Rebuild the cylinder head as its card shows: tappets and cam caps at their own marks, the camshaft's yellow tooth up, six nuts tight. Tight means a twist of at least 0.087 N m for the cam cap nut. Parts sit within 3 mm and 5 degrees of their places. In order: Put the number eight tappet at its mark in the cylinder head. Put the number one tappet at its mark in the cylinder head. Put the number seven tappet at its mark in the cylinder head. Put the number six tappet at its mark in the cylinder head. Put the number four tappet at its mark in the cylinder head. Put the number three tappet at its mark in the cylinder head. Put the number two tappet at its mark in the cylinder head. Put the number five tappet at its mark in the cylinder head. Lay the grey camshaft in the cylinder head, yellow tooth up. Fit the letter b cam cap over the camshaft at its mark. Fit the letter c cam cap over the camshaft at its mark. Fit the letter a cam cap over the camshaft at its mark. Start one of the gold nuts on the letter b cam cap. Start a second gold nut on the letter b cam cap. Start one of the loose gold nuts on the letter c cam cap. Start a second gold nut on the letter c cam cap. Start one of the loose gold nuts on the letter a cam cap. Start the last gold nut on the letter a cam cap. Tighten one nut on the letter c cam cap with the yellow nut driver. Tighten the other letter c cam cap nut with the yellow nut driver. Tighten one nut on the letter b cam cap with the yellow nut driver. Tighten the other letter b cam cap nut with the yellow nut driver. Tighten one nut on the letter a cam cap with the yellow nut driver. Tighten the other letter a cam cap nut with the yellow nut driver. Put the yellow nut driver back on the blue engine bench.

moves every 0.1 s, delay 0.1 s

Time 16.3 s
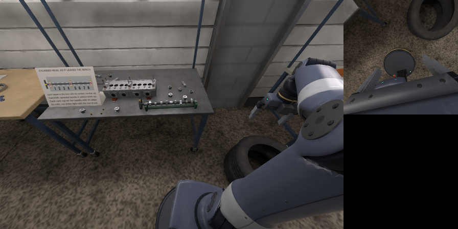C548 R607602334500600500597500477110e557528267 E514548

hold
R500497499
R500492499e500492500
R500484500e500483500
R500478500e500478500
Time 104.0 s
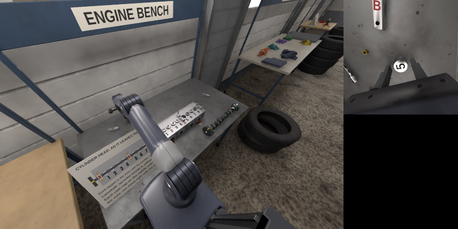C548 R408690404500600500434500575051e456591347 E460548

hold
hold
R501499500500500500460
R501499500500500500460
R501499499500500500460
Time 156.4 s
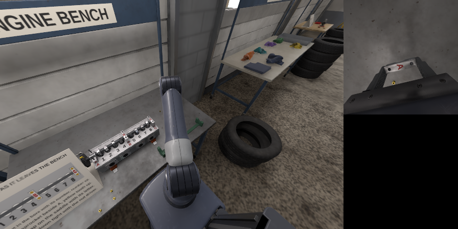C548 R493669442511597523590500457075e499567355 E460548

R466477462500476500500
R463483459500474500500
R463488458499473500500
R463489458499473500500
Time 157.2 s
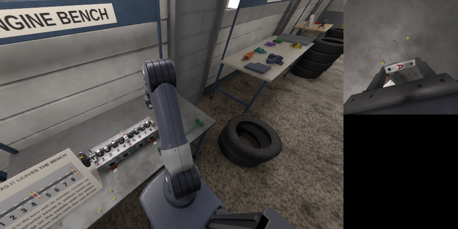C548 R464656410493597525596499527075e492547334 E460548

R463489457499473500500
R463489457499473500500
R462489456500473500500
R463489457500473500500
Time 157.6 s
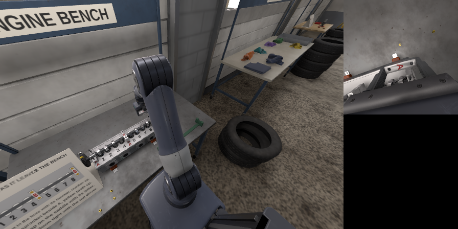C548 R446651389483597519574500567075e488539320 E460548

R463489456499472500500
R464490457499473501500
R464489458499474501500
R464489457500474500500
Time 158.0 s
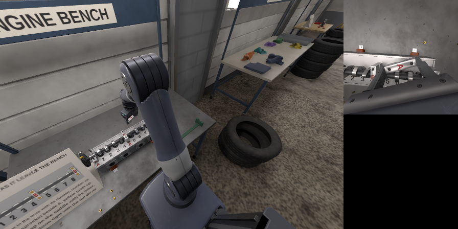C548 R430647370477597511541499591075e485536312 E460548

R463489456500473500500
R464489457499473501500
R464489457499473501500
R465489457500473500500
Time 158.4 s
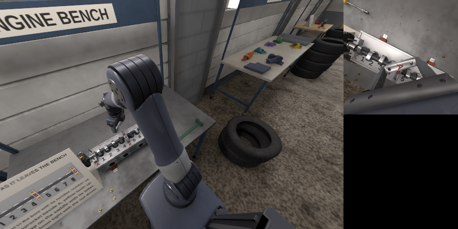C548 R414642351474597501502500600075e481535306 E460548

R464489456500473500500
R464490456499473500500
R464490456499473500500
R467498459499474501500
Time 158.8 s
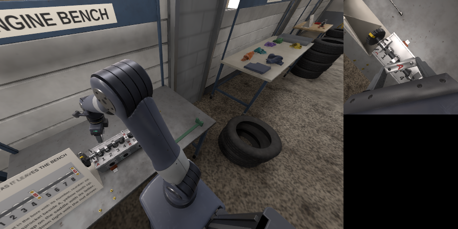C548 R399638332477597491462500593075e474537301 E460548

R470513462499476501500
R478524473500483500500
R489528486500491500500
R498522496
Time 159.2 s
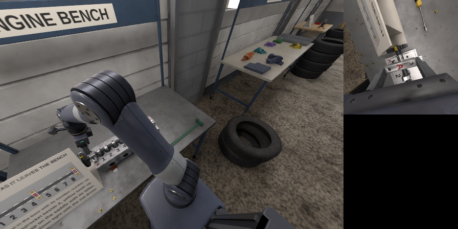C548 R388643318481597484437500578075e465541300 E460548

R501511500
hold
hold
hold
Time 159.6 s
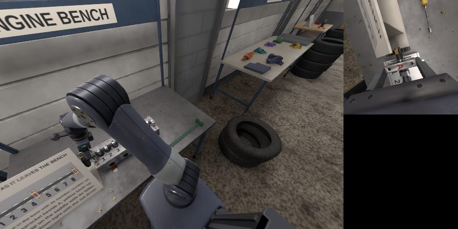C548 R387650317481597483435500576075e462544301 E460548

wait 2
R502499501
R503500502
hold
R501499500
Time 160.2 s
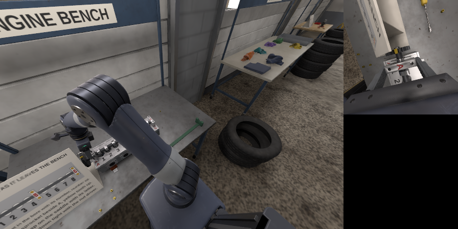C548 R387650317481597483435500576075e462544301 E460548

hold
R502499500
R504499499
R505500499
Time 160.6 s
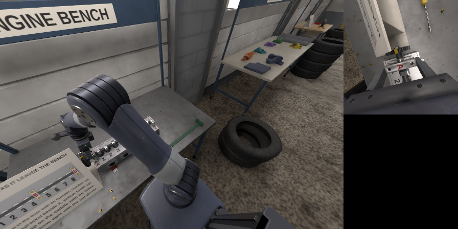C548 R388650317481597483435500576075e463543301 E460548

R503501499
R502501500
R501502500
R501504500
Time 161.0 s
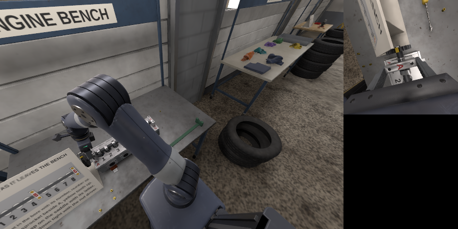C548 R388651317481597483435500576075e462543301 E460548

R501504500
R501504500
R501504500
R501504500
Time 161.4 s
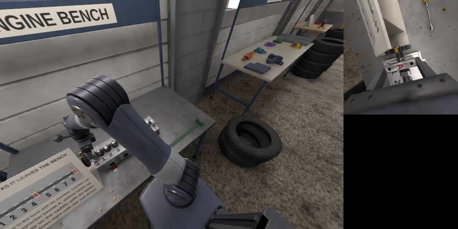C548 R388653317481597483435500576075e461544301 E460548

R501504500
R501504500
R501505500
R501505500
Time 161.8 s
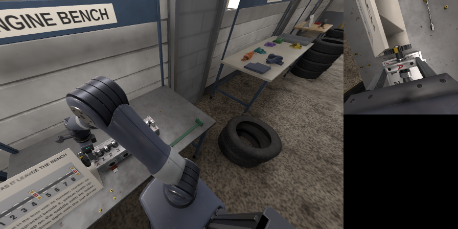C548 R388655317481597483435500576075e460545302 E460548

R501504500
R501504500
R501504500
R501504500
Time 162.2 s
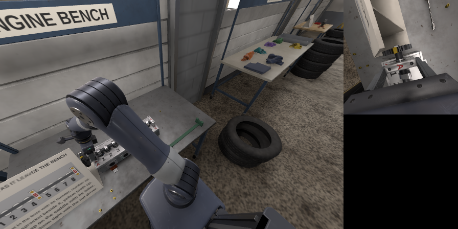C548 R388658317481597483435500576075e459546302 E460548

R501504500
R501504500
hold
hold
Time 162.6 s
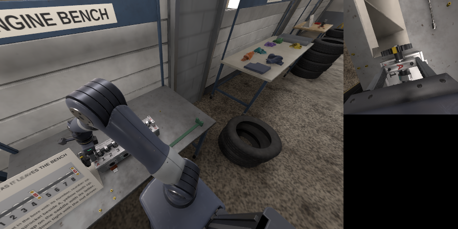C548 R388660317481597483435500576075e458547303 E460548

hold
R501500500500500500510
R501500500500500500509
hold
hold
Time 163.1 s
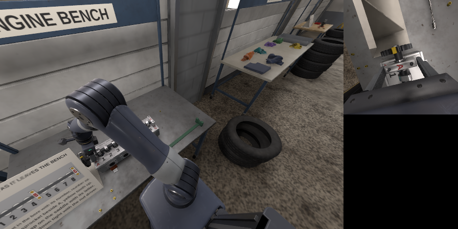C548 R388660317481597483435500576084e458547303 E460548

R502491499
R503477498
R507467492501498499500
R514465483502497498500
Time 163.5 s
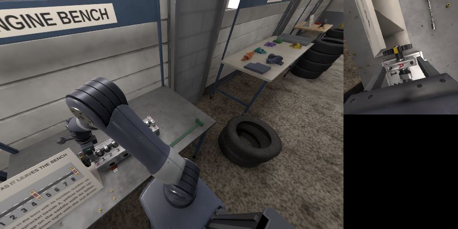C548 R388653316481597484435500576084e462543300 E460548

R521475473503496497500
R527494467504495496500
R530509463504494495500
R530516463504494495500
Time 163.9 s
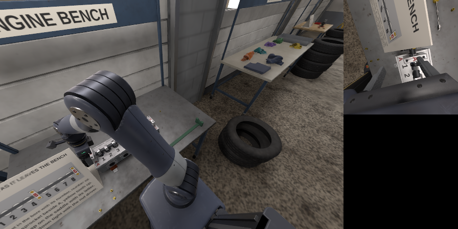C548 R398647304487598488430500571084e470537292 E460548

R529519463504494496500
R528519464504495497500
R529520465504495496500
R529522464504494496500
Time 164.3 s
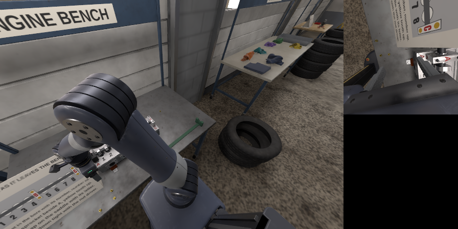C548 R410655288493600493424499565084e472535284 E460548

R526527467503495497500
R523532472503496497500
R518538478503496497500
R514543483
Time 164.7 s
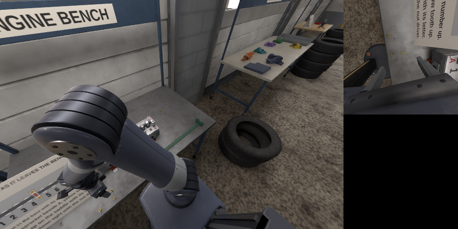C548 R421668275499600499420499560084e465539277 E460548

R509541490500499499500
R505534496500499500500
R502524499
R501511500
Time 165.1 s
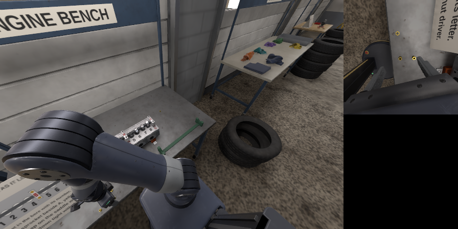C548 R424684271500600500418500558084e453547275 E460548

R501503500500500500500
hold
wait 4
R500500501
hold
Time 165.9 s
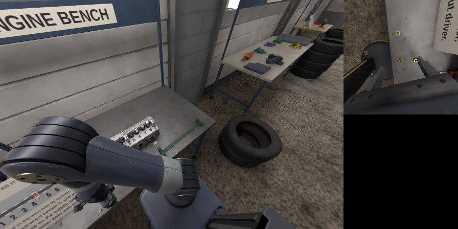C548 R424686271500600500418500558084e453548274 E460548

hold
hold
R501499500500500500460
R501499500500500500460
R501499500500500500460
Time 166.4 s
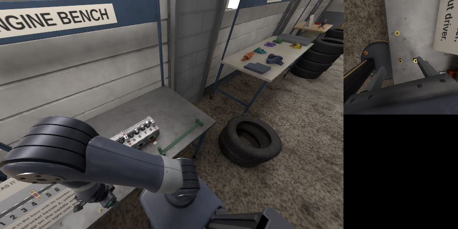C548 R424686271500600500418500558073e453548275 E460548

R501500500500500500460
R500500501500500500464
hold
R501499500
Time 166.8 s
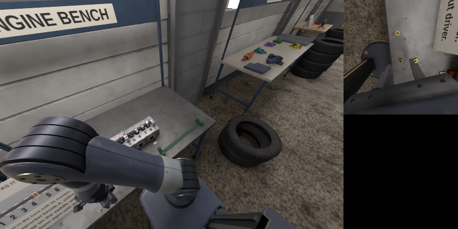C548 R424686271500600500418500558037e452548275 E460548

hold
hold
hold
R501504501500499500500
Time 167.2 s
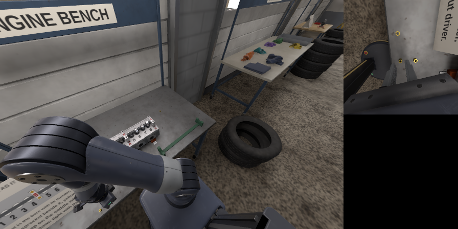C548 R424686271500600500418500558024e453548274 E460548

R501511500500497500500
R501516500500496500500
R501515500
R502510500
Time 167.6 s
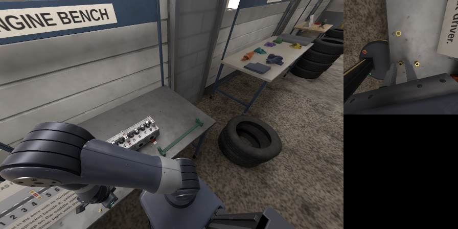C548 R424692271501600500416500554024e448552274 E460548

R501505500
R501502500
hold
hold
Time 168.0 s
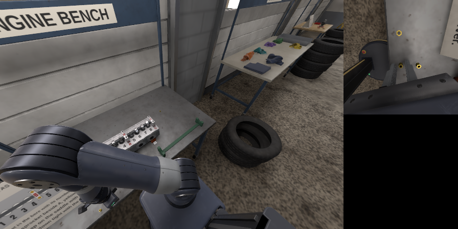C548 R424694271500600500416500554024e447554274 E460548

hold
R500499501500499500476
hold
hold
hold
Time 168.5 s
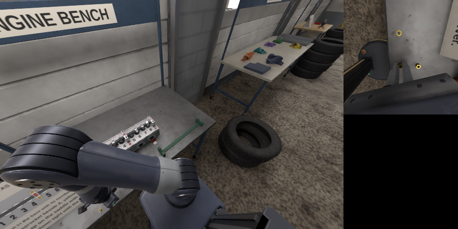C548 R424694271500600500416500554009e447554274 E460548

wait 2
R502494504
R502483512
R503474523
R504472535500501501500
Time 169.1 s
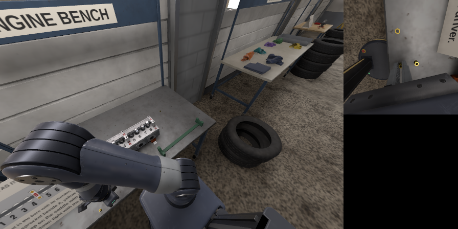C548 R424689275500600500416500554009e452549278 E460548

R505472542
R505474544500501500500
R504473545
R504473544
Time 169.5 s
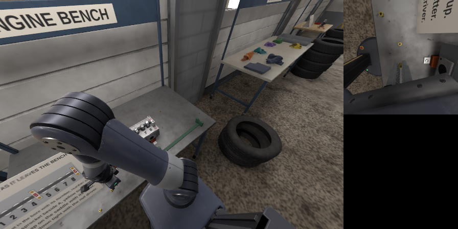C548 R426677292500600500416500555009e462541289 E460548

R505473544
R505474544
R505473545501501499500
R504472545
